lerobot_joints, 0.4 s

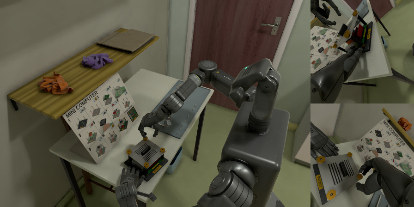R joints 94 33 -91 118 54 -72 67, 453 -29 139, 1 0 -100, 92 40 0, 30, tips 15 24 124, 23 70 126, 6 69 125, -10 40 66, -21 39 60. L joints 39 60 -54 113 72 -45 -31, 426 193 -9, 20 0 -98, -35 93 -7, 29, tips 55 -104 74, 27 -143 97, 4 -153 102, -18 -145 97, -40 -123 85. Torso joints 249. Base. Camera 43 653 990, 37 -67 -64, -87 -49 0
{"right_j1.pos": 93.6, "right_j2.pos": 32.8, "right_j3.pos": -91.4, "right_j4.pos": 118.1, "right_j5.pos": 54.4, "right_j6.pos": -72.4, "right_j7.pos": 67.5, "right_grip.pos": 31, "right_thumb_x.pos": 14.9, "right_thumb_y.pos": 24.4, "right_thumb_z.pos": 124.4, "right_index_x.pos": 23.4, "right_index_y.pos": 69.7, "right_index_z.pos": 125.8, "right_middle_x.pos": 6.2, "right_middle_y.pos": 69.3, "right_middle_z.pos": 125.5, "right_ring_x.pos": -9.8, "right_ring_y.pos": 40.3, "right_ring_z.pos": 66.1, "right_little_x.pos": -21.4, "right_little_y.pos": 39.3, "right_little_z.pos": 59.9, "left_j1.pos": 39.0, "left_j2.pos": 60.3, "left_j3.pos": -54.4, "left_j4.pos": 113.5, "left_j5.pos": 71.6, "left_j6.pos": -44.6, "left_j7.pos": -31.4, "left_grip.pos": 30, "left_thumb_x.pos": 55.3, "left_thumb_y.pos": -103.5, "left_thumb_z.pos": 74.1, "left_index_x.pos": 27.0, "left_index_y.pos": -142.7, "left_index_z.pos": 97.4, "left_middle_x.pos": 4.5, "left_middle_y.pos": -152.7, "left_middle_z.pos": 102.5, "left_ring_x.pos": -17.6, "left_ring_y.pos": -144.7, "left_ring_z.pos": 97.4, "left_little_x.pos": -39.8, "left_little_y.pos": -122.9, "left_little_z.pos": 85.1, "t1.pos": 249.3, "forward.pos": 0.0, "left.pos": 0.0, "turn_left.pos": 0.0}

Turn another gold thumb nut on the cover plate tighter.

{"right_j1.pos": 93.8, "right_j2.pos": 36.3, "right_j3.pos": -91.1, "right_j4.pos": 121.8, "right_j5.pos": 60.7, "right_j6.pos": -63.8, "right_j7.pos": 51.7, "right_grip.pos": 31, "right_thumb_x.pos": 15.1, "right_thumb_y.pos": 24.0, "right_thumb_z.pos": 124.4, "right_index_x.pos": 23.6, "right_index_y.pos": 69.6, "right_index_z.pos": 125.8, "right_middle_x.pos": 6.2, "right_middle_y.pos": 70.0, "right_middle_z.pos": 125.5, "right_ring_x.pos": -9.8, "right_ring_y.pos": 40.3, "right_ring_z.pos": 65.4, "right_little_x.pos": -21.3, "right_little_y.pos": 39.4, "right_little_z.pos": 59.4, "left_j1.pos": 40.1, "left_j2.pos": 59.0, "left_j3.pos": -55.8, "left_j4.pos": 112.8, "left_j5.pos": 68.6, "left_j6.pos": -48.9, "left_j7.pos": -29.4, "left_grip.pos": 15, "left_thumb_x.pos": 55.3, "left_thumb_y.pos": -103.5, "left_thumb_z.pos": 74.2, "left_index_x.pos": 28.9, "left_index_y.pos": -133.3, "left_index_z.pos": 107.1, "left_middle_x.pos": 7.3, "left_middle_y.pos": -138.5, "left_middle_z.pos": 115.7, "left_ring_x.pos": -17.5, "left_ring_y.pos": -144.7, "left_ring_z.pos": 97.4, "left_little_x.pos": -40.0, "left_little_y.pos": -122.3, "left_little_z.pos": 84.8, "t1.pos": 248.3, "forward.pos": 0.1, "left.pos": 0.0, "turn_left.pos": 0.0}
